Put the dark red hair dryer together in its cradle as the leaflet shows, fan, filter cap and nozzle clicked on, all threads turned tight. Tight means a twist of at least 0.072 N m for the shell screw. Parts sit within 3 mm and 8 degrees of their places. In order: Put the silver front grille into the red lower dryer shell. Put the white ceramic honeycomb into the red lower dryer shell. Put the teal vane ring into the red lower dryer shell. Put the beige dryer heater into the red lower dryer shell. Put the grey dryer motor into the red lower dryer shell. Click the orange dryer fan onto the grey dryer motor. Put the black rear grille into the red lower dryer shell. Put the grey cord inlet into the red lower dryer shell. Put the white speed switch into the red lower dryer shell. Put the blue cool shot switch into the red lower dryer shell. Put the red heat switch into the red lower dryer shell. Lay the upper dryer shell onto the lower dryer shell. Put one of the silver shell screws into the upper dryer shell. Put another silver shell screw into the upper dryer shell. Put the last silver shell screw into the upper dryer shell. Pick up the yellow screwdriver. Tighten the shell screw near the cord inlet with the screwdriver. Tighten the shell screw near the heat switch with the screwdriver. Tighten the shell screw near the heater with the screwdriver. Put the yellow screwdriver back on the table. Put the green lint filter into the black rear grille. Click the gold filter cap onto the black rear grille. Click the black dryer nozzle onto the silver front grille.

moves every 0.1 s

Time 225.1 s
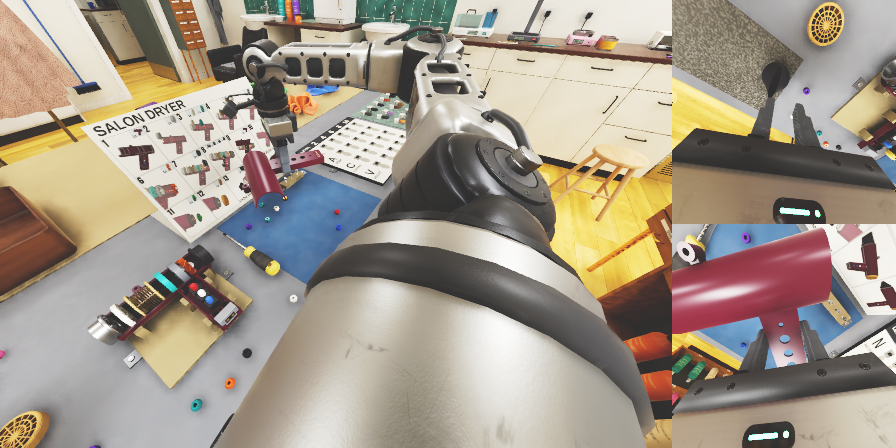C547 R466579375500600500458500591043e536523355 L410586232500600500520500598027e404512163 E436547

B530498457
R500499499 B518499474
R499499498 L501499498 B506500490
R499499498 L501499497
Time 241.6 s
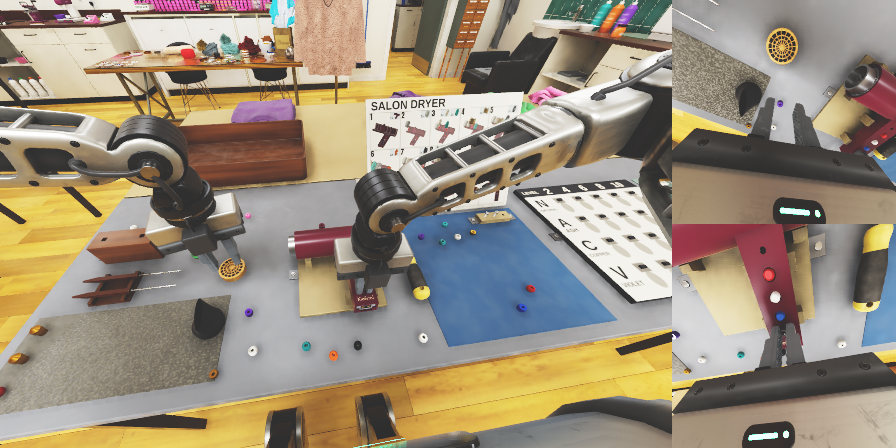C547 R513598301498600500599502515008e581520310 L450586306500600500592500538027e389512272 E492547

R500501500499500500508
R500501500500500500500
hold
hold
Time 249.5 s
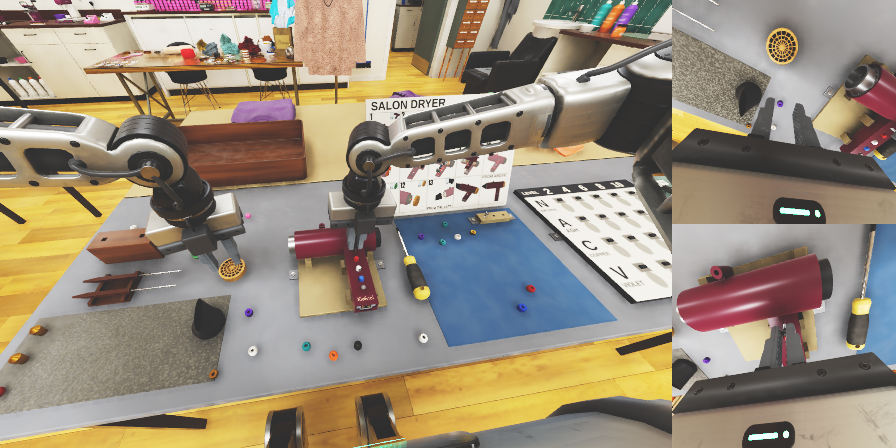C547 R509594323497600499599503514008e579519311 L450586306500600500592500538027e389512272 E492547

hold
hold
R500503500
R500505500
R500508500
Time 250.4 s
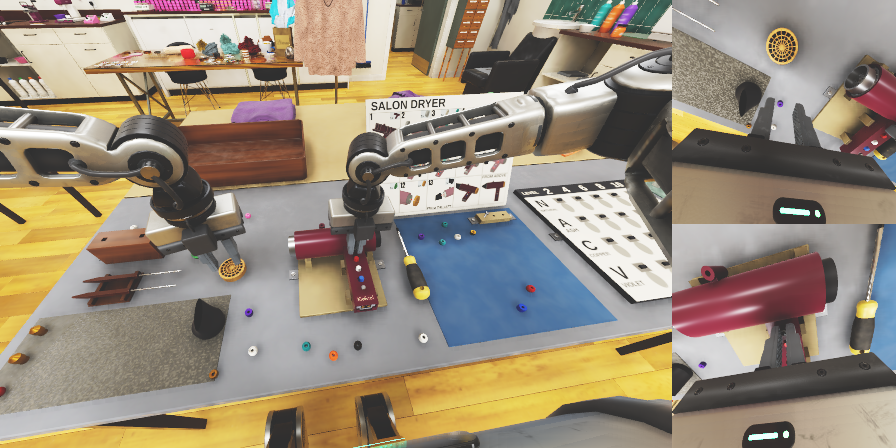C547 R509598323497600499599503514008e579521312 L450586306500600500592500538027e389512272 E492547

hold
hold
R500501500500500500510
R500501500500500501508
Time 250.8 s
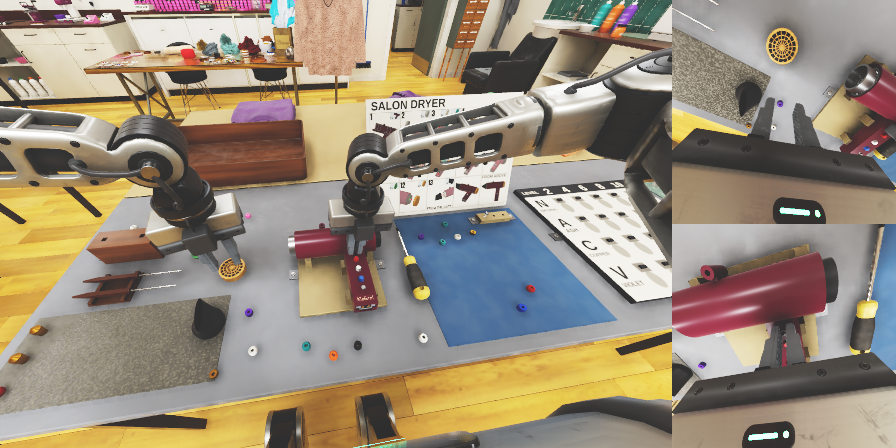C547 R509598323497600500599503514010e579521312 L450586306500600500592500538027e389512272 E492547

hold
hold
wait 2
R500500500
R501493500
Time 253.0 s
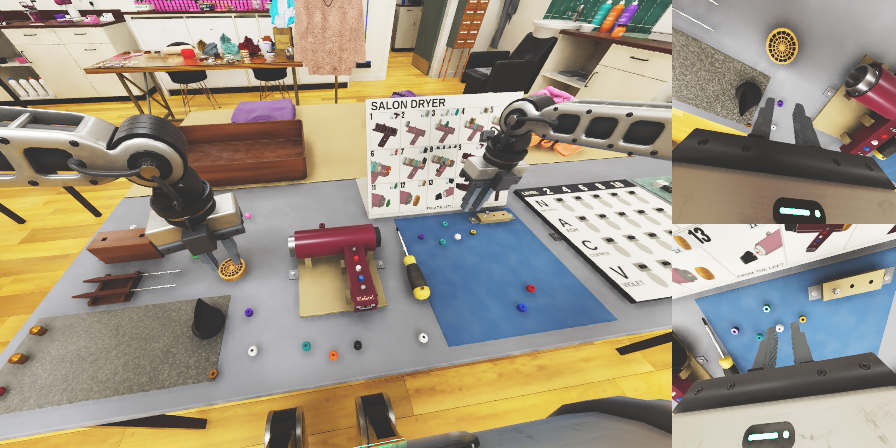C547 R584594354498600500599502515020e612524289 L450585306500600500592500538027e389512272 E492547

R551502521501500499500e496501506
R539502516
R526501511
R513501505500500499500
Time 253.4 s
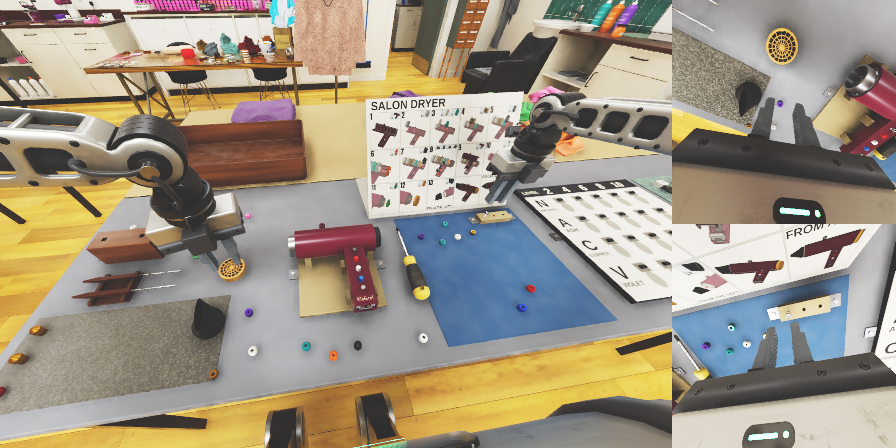C547 R602595361499600500599501515020e611525291 L450585306500600500592500538027e389512272 E492547

R504500502
hold
hold
hold
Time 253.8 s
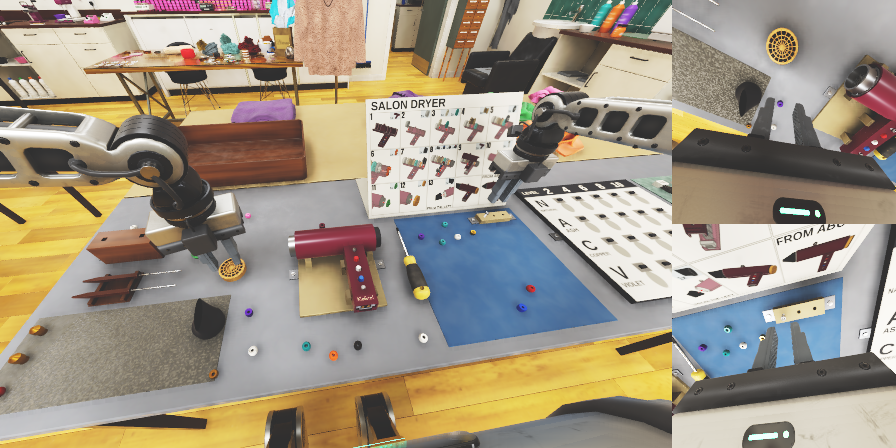C547 R603595362499600500599501515020e610525291 L450586306500600500592500538027e389512272 E492547

R500510500
R499520500
R499526500
R499526500500500499500
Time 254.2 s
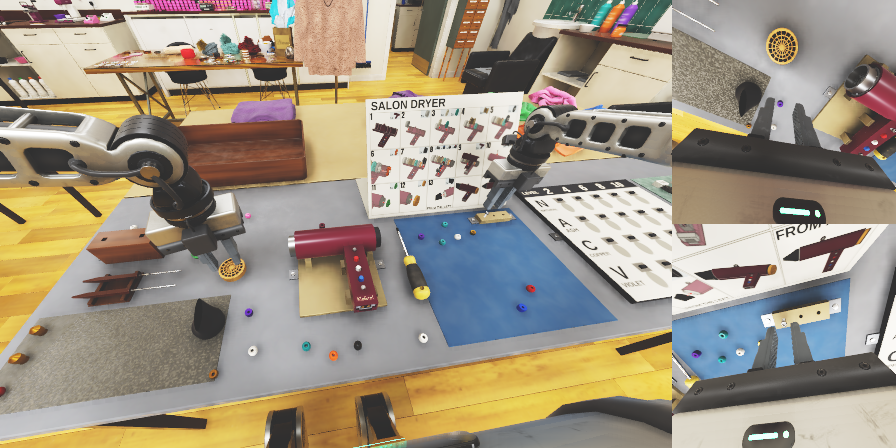C547 R602602361499600500599501515020e609527292 L450586306500600500592500538027e389512272 E492547

R500520500
R500511500
hold
hold
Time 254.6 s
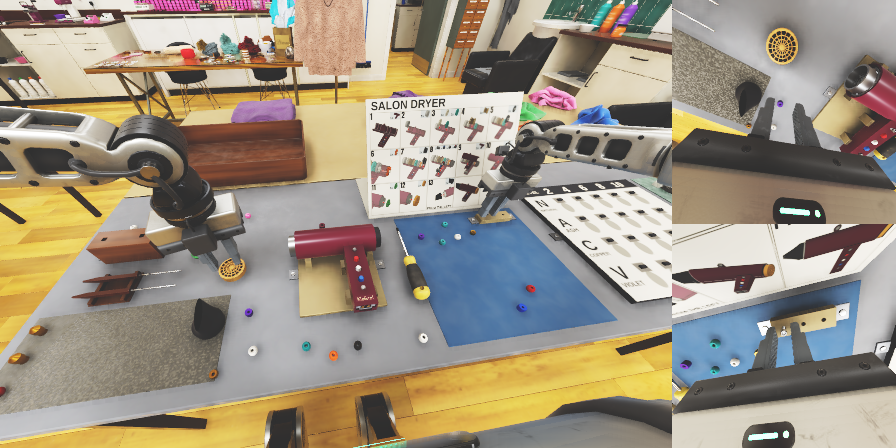C547 R602607361500600500599500515020e608530293 L450585306500600500592500538027e389512272 E492547

R500500500500500500480
hold
hold
hold
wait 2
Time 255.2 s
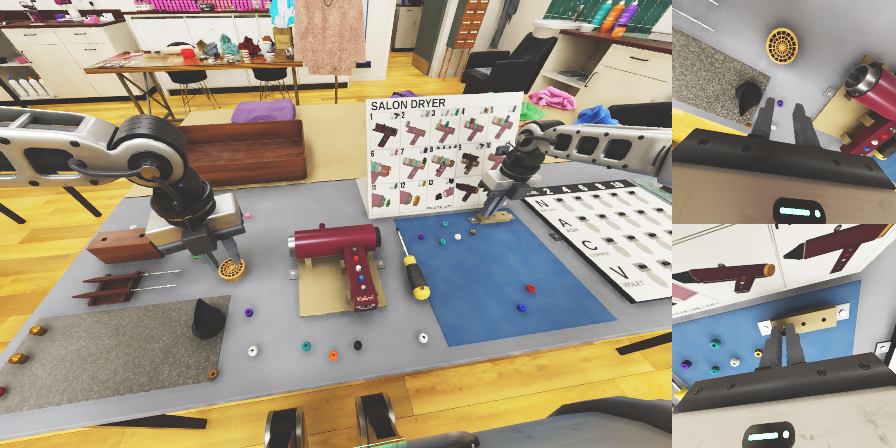C547 R602607361500600500599500515008e609530293 L450586306500600500592500538027e389512272 E492547

R500495500 L504492499502498499523
R498487500 L510482499504495497500
R490475498 L518468498507490494500
R480468496 L524456498509487491500
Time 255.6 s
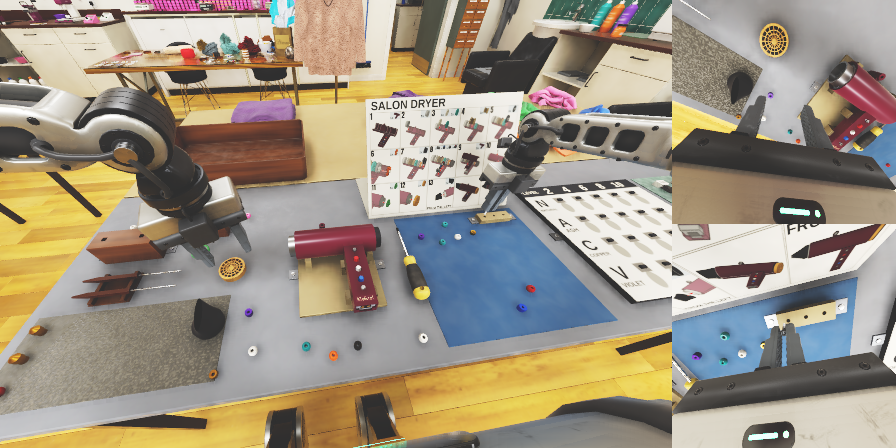C547 R599600361500600500599500514008e609527292 L456576306506599508588491547050e389509271 E492547

R462472493 L528449497510485489500
R445481491 L529447497510485488500e502476489
R437487490 L529447497510485488500
R437487489 L529447496509485487500
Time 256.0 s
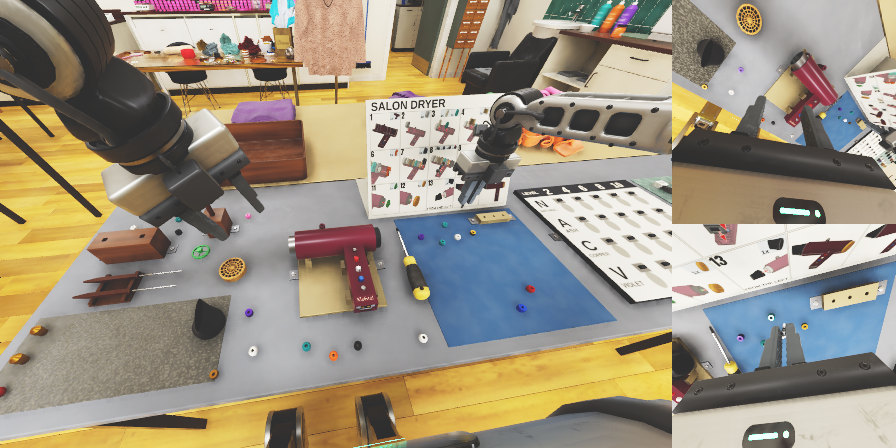C547 R577592357501600500599499515008e608523293 L468553305519595526572469562050e390499266 E492547

R438487489e484489514 L529448496508486486500
R437486489e480487516 L527451497507487487500
R437486489e476488518 L520462498505490490500
R437487489 L513475499504494493500
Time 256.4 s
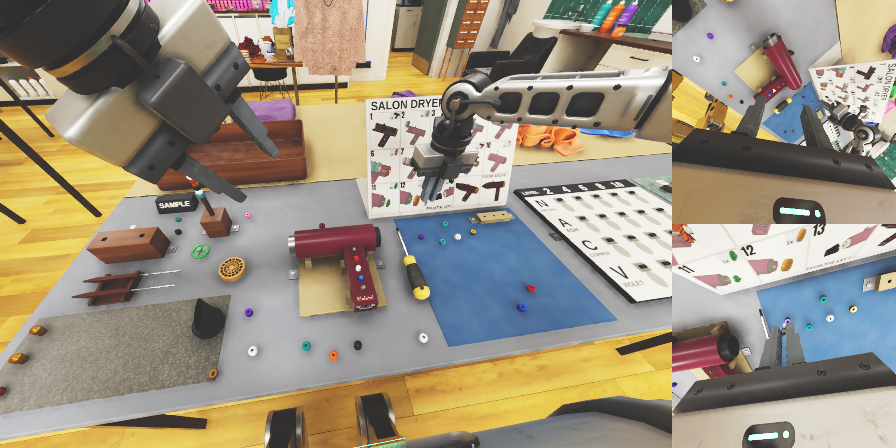C547 R550586352500600500599499515008e600518300 L478534303528588539554452569050e393491263 E492547

R437489490 L507489500502497496500
R437490490 L502497500
R438495490
R437500490
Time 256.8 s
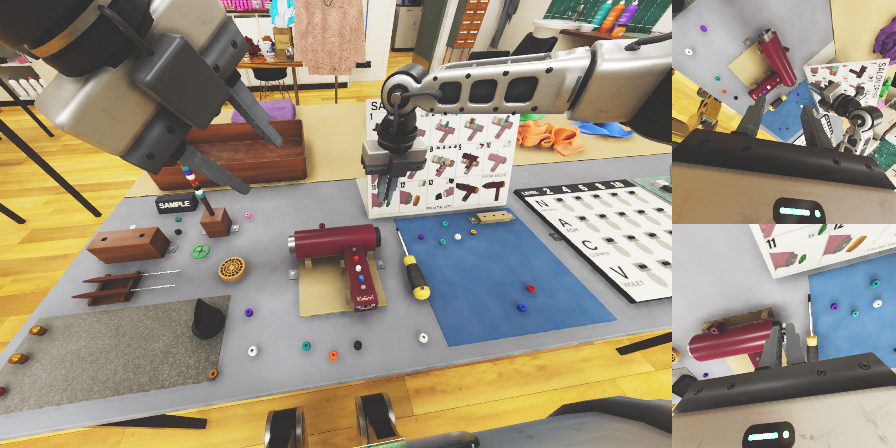C547 R523583347501600500599499514008e585515308 L479532303530587540552450570050e393490262 E492547

R437505490e453499517
R437508491e450501514
R440512491e450505511
R446514492
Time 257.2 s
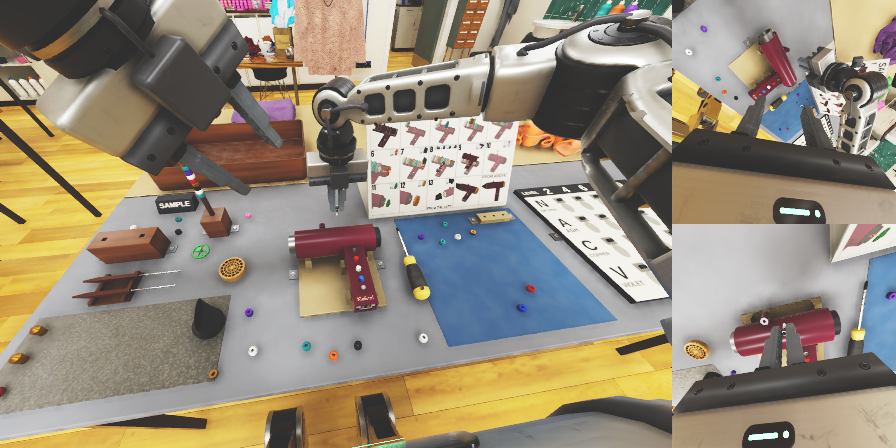C547 R497587343501600500599499514008e564516314 L479533303530587540552450570050e393490262 E492547

R467516495
R487518498
R498512500 L501500500
R500505500
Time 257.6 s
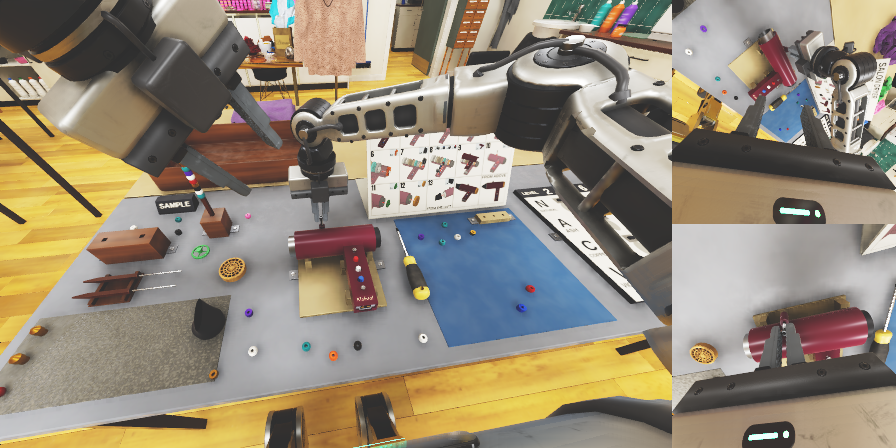C547 R491593342500600500599500514008e555520315 L479533303530587540552450570050e393490262 E492547

hold
hold
R501500501500500501500
R501500501500500502500
R500502501
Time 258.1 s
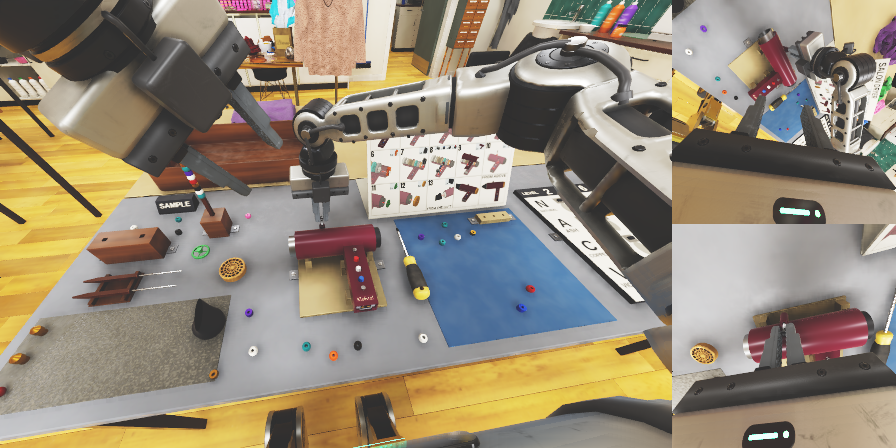C547 R491593342499600500599501514008e556520315 L479533303530587540552450569050e393490262 E492547

R500503500500500501500
R500504500
R501503500
R500502500
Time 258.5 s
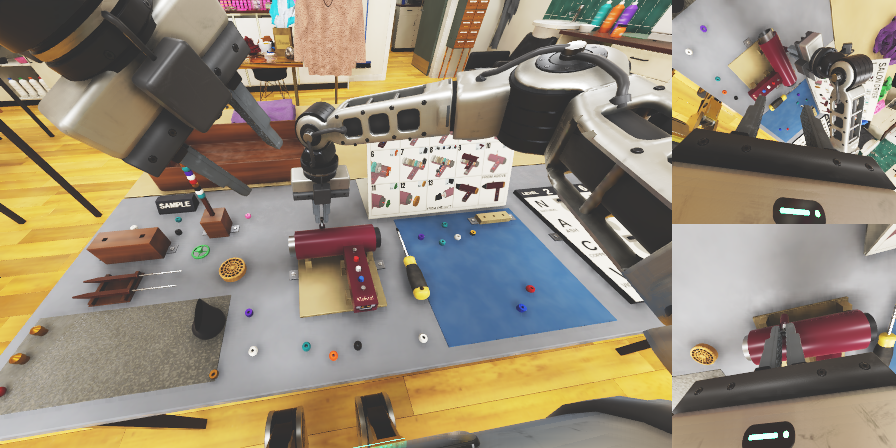C547 R491594342498600500599502514008e557521316 L479533303530587540552450569050e393490262 E492547

R500501500
hold
hold
R500502500
R500504500
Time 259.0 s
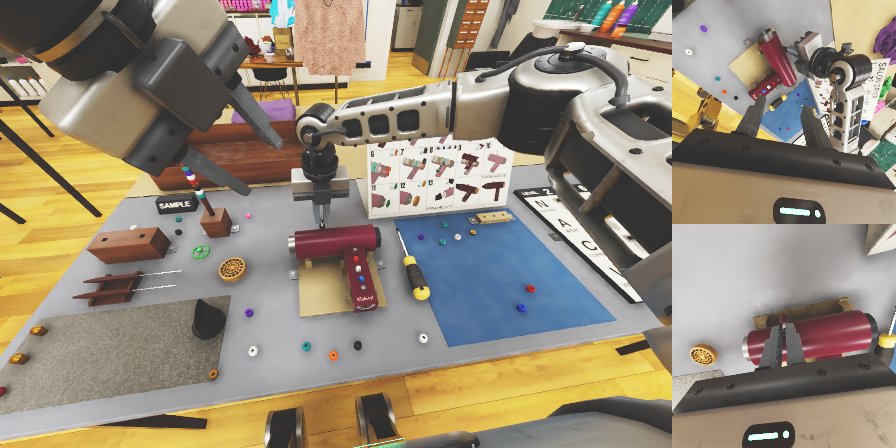C547 R491595342498600500599502514008e557521316 L479533303530587540552450569050e393490262 E492547

R500506500
R500508500
R500507500
R500505500
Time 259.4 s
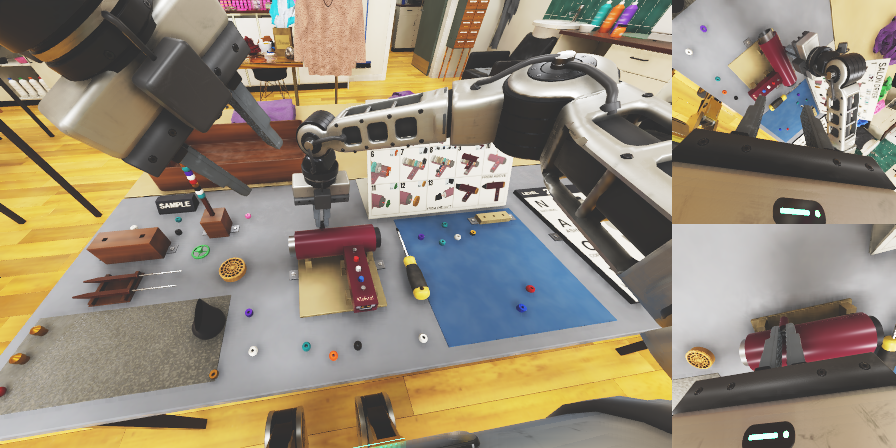C547 R491598342498600500599502514008e556523316 L479533303530587540552450569050e393490262 E492547

hold
hold
R500500500500500500500
hold
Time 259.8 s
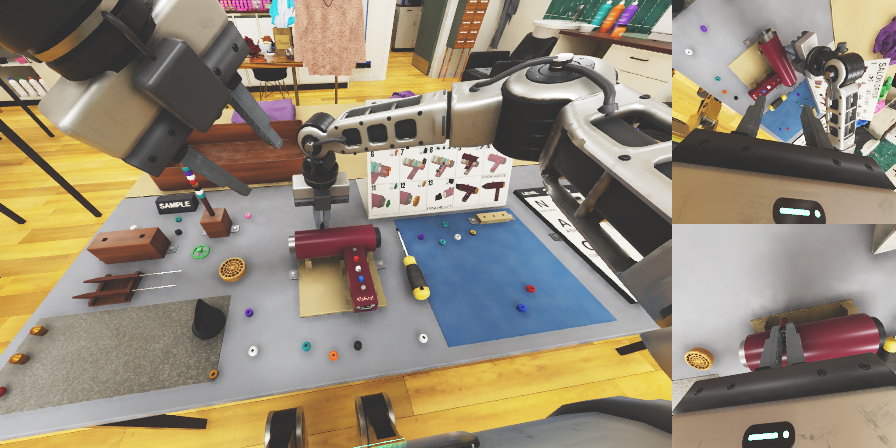C547 R491598342498600500599502514008e556523316 L479533303530587540552450569050e393490262 E492547

R500500500500500500510
R500500500500500500508
hold
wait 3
R500498500
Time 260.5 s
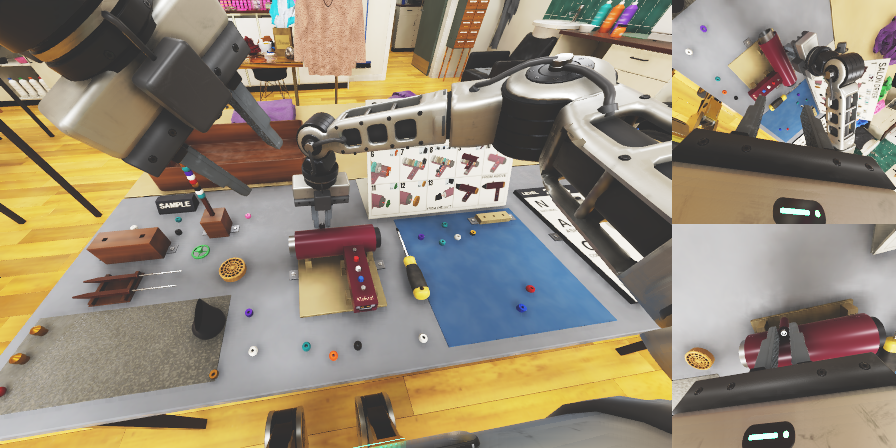C547 R491598342498600500599502514016e556523316 L479533303530587540552450569050e393490262 E492547

R501489500
R504480499
R519479493
R537484487499501500500
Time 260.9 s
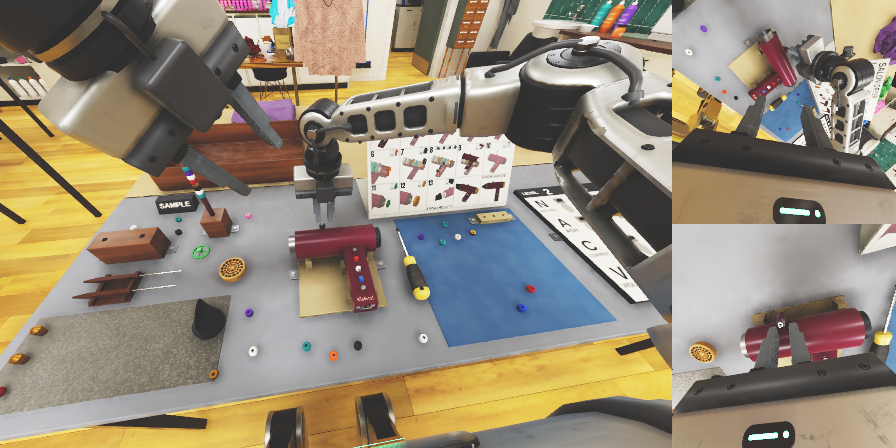C547 R494592341498600500599502515016e561519315 L479533303530587540552450569050e393490262 E492547

R551490483
R557494481500502499529
R558495479500502499500e555491479
R558496479500502499500e554493474
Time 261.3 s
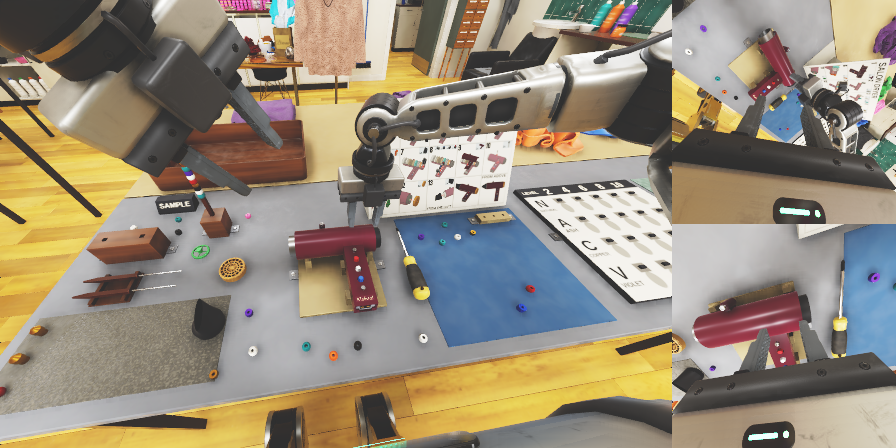C547 R517588334498600500599502512045e584515309 L479533303530587540552450569050e393490262 E492547

R557501480499502499500e549498472
R554508481499502499500e544504471
R542516485e532509477
R528521490500501499500e521512485
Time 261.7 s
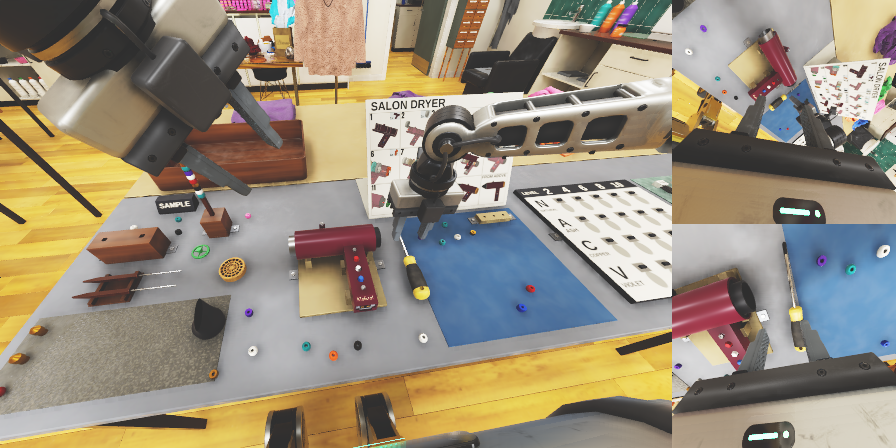C547 R539591326499600500600501509045e603516297 L479533303530587540552450569050e393490262 E492547

R514515495
hold
hold
R500500500
R500501500
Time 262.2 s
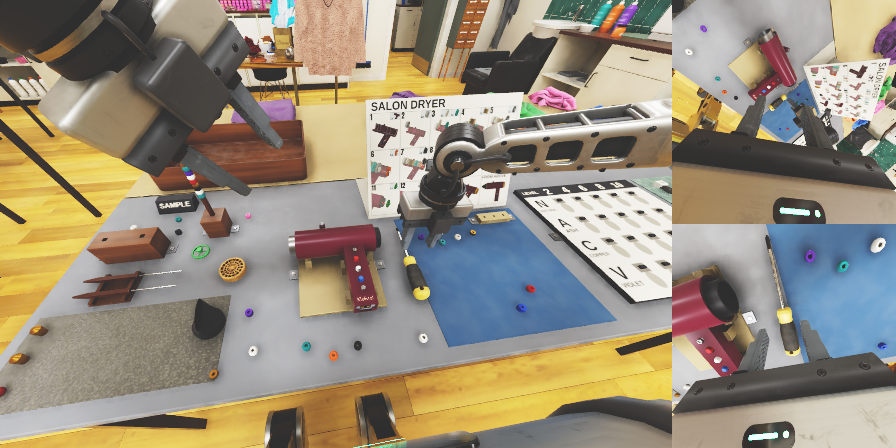C547 R543595325499600500600501509045e605518295 L479533303530587540552450570050e393490262 E492547

R500506500
R500513501501500500500
R501523501503500500500
R501531501504500500500
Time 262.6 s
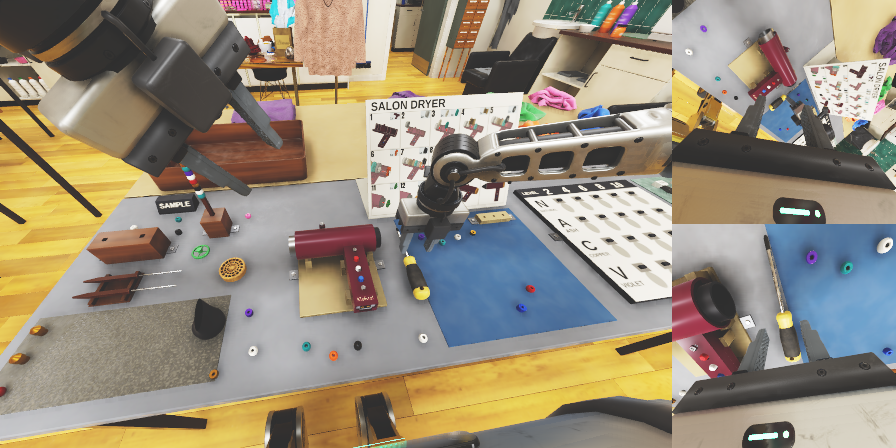C547 R543600325499600502600500509045e605521296 L479533303530587540552450569050e393490262 E492547

R500530501503500500500
R500523501502500500500
R500514500
R500508500
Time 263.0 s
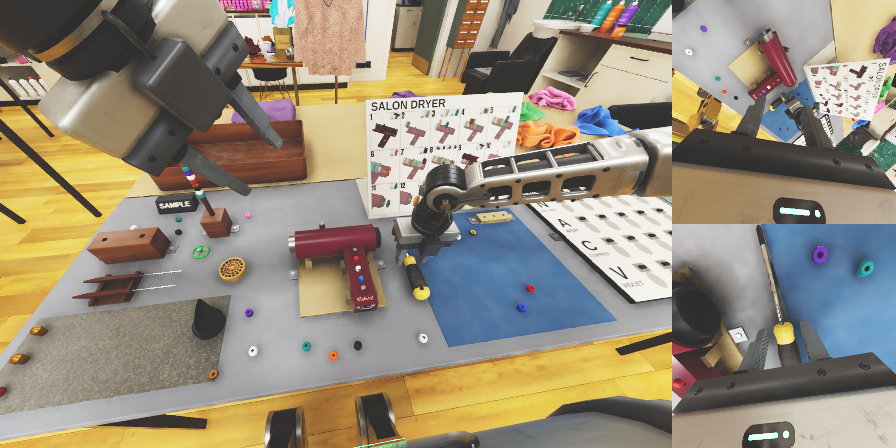C547 R543611325500600505600500509045e604525298 L479533303530587540552450569050e393490262 E492547

hold
hold
R500500500500500500460
R500500500500500500460
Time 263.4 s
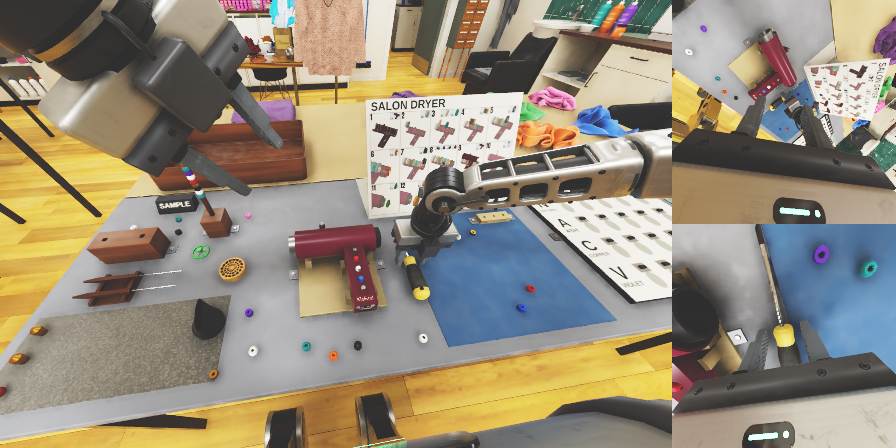C547 R543611325500600505600500509043e603526298 L479533303530587540552450569050e393490262 E492547

R500500500500500500460
R500500500500500500490
R500500500500500500490
R500500500500500500490
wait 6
R500489500
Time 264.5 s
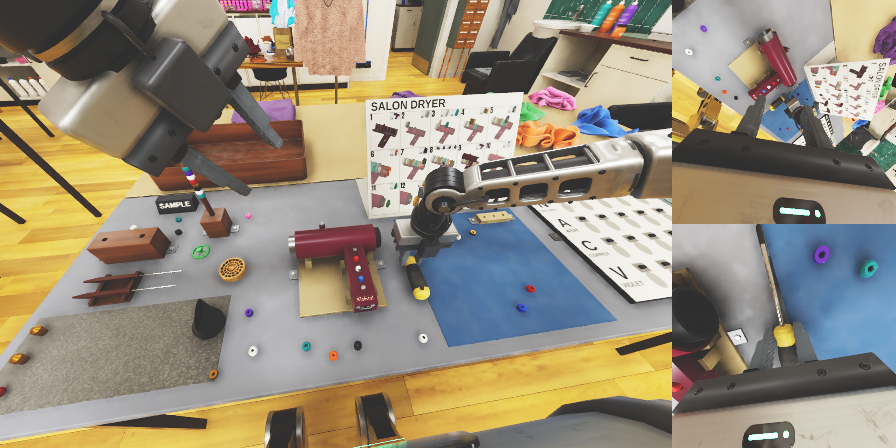C547 R543611325500600505600500509026e603526298 L479533303530587540552450570050e393490262 E492547

R498478499499501501500
R489467497495504503500e501485498
R478460495491508506500e496485502
R467457493486512509500e489486507
